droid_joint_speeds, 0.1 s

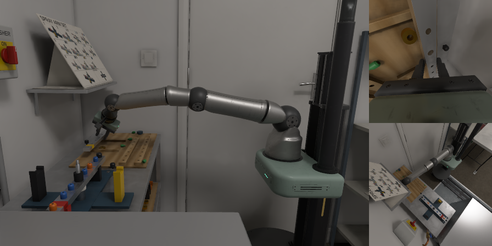R joints -6 73 -35 32 5 52 98, 863 -141 59, 42 -47 -78, 88 0 47, 30. Torso joints 347. Base. Camera 478 1070 403, -1 -97 -23, -100 1 1

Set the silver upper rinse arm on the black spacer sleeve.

[0.00, -0.07, 0.00, -0.01, 0.00, 0.07, -0.04, 1.00, 0.000, 0.000, 0.000, 0.00]
